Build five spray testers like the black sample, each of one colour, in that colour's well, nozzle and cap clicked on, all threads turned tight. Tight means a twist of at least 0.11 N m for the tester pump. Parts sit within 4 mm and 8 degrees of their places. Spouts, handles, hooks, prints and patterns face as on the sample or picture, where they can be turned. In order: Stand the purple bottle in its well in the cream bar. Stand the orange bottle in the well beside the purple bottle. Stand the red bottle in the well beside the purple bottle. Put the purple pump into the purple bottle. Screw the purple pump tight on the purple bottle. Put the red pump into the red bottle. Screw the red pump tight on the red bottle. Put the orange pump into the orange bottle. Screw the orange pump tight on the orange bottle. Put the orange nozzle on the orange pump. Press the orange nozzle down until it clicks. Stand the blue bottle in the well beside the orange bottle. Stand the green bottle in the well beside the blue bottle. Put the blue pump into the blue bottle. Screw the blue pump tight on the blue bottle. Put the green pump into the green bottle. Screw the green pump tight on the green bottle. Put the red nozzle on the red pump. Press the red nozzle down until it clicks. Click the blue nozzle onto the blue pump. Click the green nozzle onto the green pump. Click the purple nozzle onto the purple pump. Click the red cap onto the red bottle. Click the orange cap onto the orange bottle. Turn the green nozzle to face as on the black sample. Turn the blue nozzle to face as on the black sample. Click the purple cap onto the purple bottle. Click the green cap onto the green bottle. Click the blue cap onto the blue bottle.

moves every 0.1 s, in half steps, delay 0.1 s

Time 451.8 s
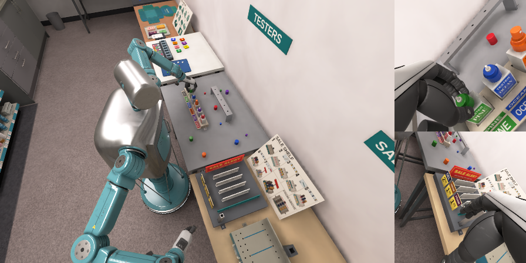C556 R483731264500600500554500584096t515488623i521606624m504606625e405688257 L485754524500600500401500484019t516470624i524436625m507436625e406660516

hold
L500500500500506500500e504494500
L500500500500512500500e519480503
L499498502500514500500
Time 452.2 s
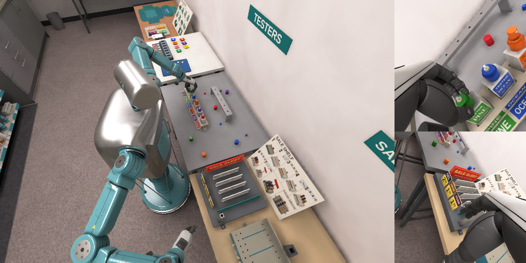C556 R483731264500600500554500584096t515488623i521606624m504606625e405688257 L485754523500600500401500488019t516470624i524436625m507436625e408658516

L499498502500516500500
L501500503501516498500
L503504499500520500500
L501502498500524500500
